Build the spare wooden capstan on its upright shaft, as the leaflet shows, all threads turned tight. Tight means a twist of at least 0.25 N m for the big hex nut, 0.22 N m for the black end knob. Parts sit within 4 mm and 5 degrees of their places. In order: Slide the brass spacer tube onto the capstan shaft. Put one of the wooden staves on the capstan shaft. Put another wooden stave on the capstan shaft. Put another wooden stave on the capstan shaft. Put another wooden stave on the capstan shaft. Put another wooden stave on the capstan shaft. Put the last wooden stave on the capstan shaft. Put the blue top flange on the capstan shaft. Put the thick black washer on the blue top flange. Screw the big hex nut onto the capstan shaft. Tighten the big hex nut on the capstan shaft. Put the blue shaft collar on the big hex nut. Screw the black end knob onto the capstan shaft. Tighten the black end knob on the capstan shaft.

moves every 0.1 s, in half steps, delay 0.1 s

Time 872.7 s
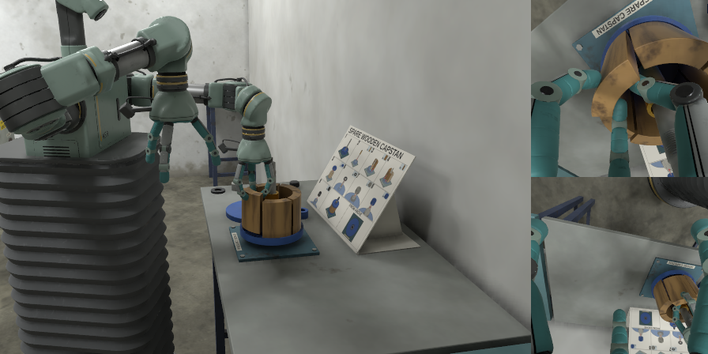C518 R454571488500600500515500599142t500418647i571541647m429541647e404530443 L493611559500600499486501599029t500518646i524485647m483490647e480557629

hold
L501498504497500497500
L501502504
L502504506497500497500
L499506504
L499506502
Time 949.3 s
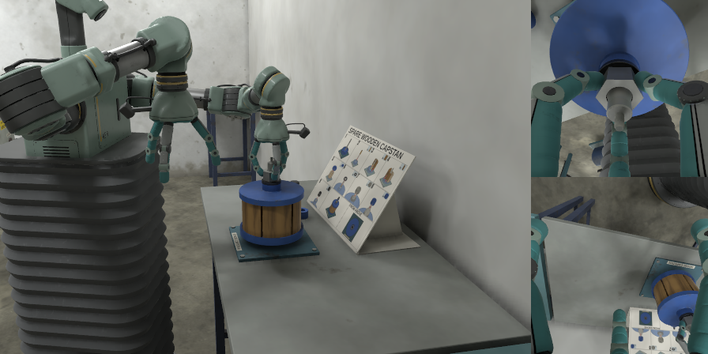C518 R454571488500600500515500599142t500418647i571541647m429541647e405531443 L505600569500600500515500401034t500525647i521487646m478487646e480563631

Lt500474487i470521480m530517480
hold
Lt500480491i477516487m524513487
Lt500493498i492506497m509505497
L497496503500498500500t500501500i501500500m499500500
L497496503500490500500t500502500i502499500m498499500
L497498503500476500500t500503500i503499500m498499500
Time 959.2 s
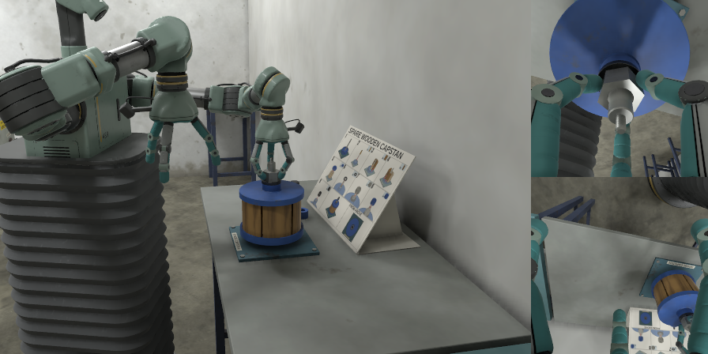C518 R454571488500600500515500599142t500418647i571541647m429541647e404531443 L505601569500600499586500448041t500528647i521483646m472488646e480561633

L499496502t500509499i509498500m495494500
L499496502t500505499i507499500m498496500
Li504501500m501498500
Lt500499500
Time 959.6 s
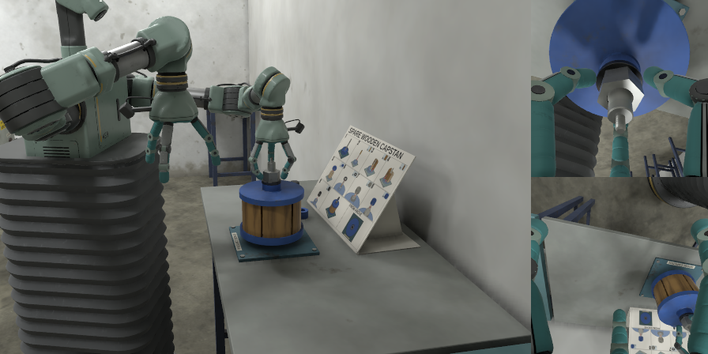C518 R454571488500600500515500599142t500418647i571541647m429541647e404531443 L505601569499600499585500448054t500535646i530482646m469483646e480561632

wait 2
L497476503t500503500i503499500m498498500
L496460507
L495458526
L494474550i501499500
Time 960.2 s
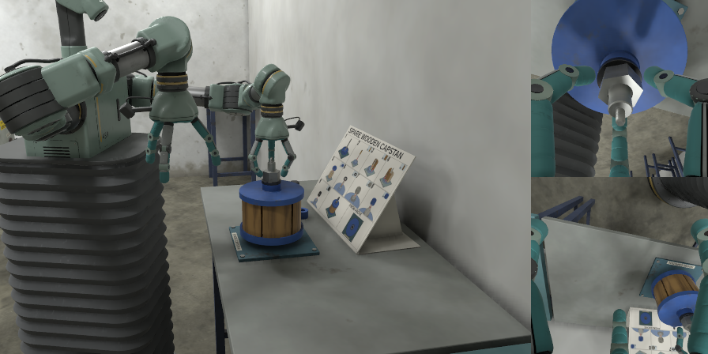C518 R455571488500600500515500599142t500418647i571541647m429541647e404531443 L505597570500600499586500448058t500537646i532482647m468481646e481557634

L498498578
L507520598
L529538608
L551544612500498500500
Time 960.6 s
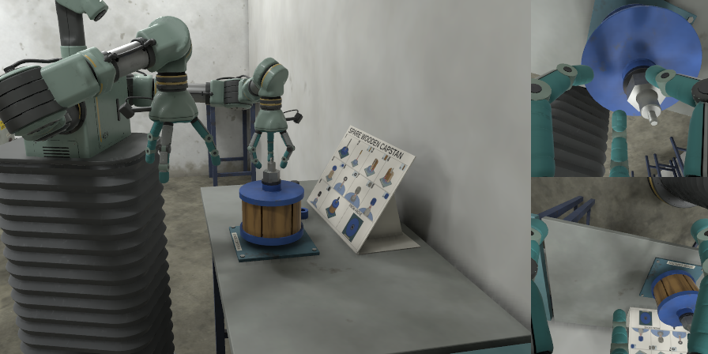C518 R454571488500600500515500599142t500418647i571541647m429541647e405531443 L506597583500600499586500448059t500538646i533481647m467481646e479560648

L568550607502486499500e484554546
L579552602502472499500e486554529
L576558588502458499500
L568564578502450499500
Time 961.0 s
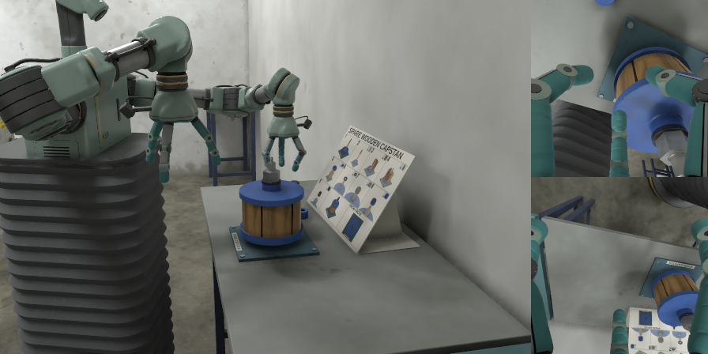C518 R455571488500600500515500599142t500418647i571541647m429541647e404531443 L518606601499600500590500457059t500538646i533481647m467481646e476569655

L556578563501446498500
L544592552499446498500
L531604537499446498500
L522606527501448498500
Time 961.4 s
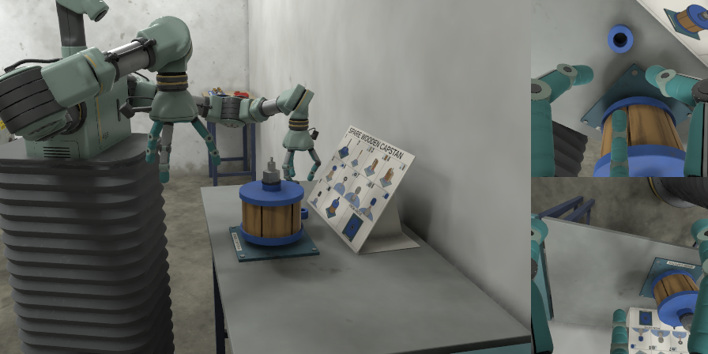C518 R454571488500600500515500599142t500418647i571541647m429541647e404531443 L529621612499600500599501489059t500538646i533481647m467481646e474578655

L511594516501458498500
L502574508501470498500
L499544502499482498500
hold
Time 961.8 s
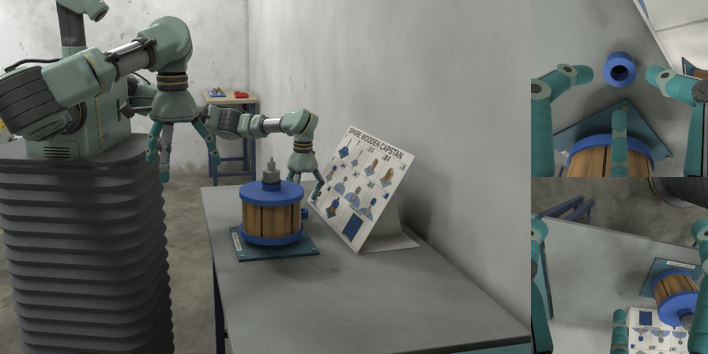C518 R455571488500600500515500599142t500418647i571541647m429541647e404531443 L531638615500600500599500513059t500538646i533481647m467481646e472586653

hold
hold
L496508501
L496520501
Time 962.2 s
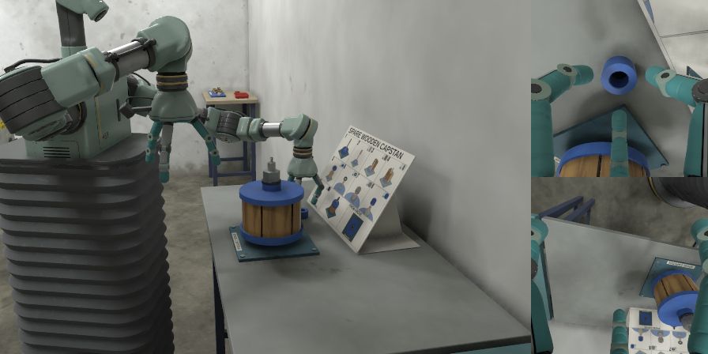C518 R454571488500600500515500599142t500418647i571541647m429541647e404531443 L531639615500600500599500515059t500538646i533481647m467481646e472586653

L496530501
L496530501
L498524501
L496518501
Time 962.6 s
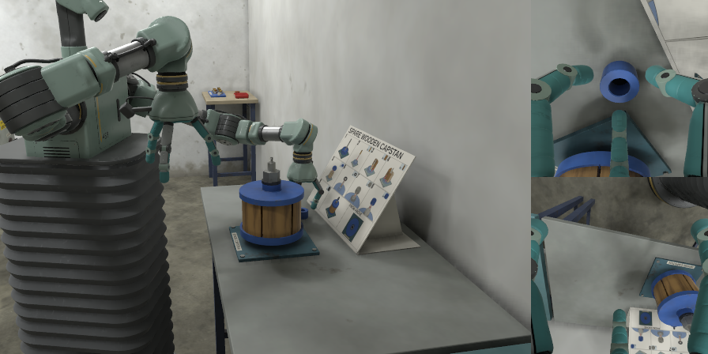C518 R455571488500600500515500599142t500418647i571541647m429541647e404531443 L531644615500600500599500515059t500538646i533481647m467481646e471589652

L498512501
L496506501
hold
hold
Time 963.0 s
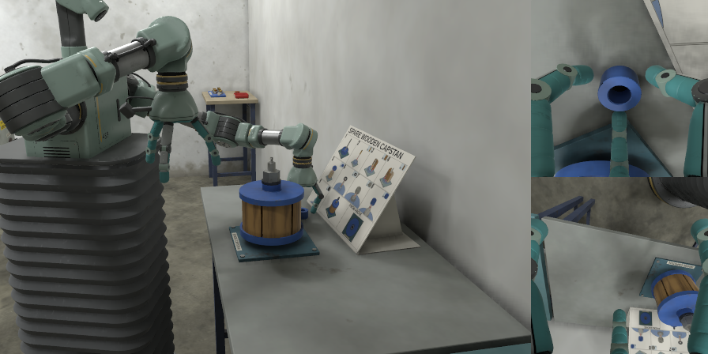C518 R454571488500600500515500599142t500418647i571541647m429541647e404531443 L531647614500600500599500515059t500538646i533481647m467481646e470590652

hold
Lt500496500i496502500m504503500
hold
Lt500496500i496502500
Lt500496500i496503500m504502500
